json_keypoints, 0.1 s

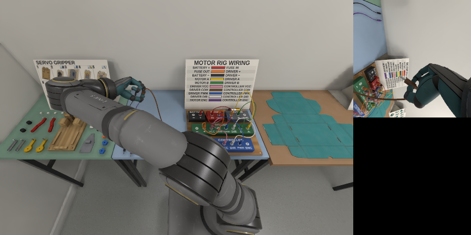R 369 262 370, 7 -78 -63, 99 -2 13, 0, tips 16 32 90, 15 51 91, 5 38 52. Base. Head 0 52. Camera 14 160 701, 62 0 -79, 0 -100 0
{"arm": {"points": [360.3, 355.5, 445.4, 358.6, 262.5, 368.8, 378.5, 262.1, 371.5], "thumb": [15.9, 32.2, 89.9], "index": [15.1, 51.0, 90.9], "middle": [5.4, 38.0, 52.2]}, "base": [0.0, 0.0, 0.000], "head": [-0.001, 0.907]}

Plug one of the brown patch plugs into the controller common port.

{"arm": {"points": [360.1, 355.2, 445.4, 358.4, 262.3, 368.9, 378.3, 261.9, 371.5], "thumb": [16.4, 40.1, 85.6], "index": [16.7, 43.6, 87.4], "middle": [5.4, 38.0, 52.1]}}
